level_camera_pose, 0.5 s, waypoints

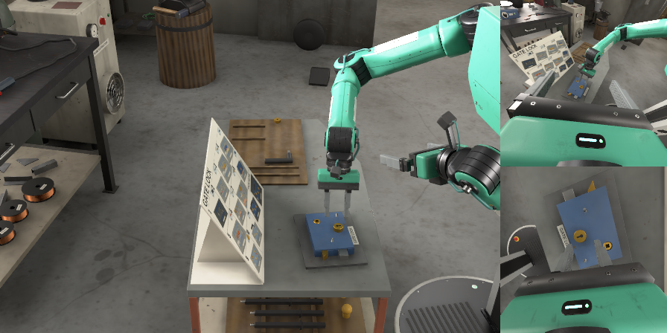R 227 1071 1364, -2 95 -31, -100 -1 6, 42. L 325 704 1091, -39 37 84, 91 4 41, 110. Base. Camera 1152, -1 56 83, 100 1 0
R557768591498595469400499506042 L581676523461537584591504541110 B500500500

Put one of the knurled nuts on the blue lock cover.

R548764639456577454411455510042 L581676523460537584591504541110
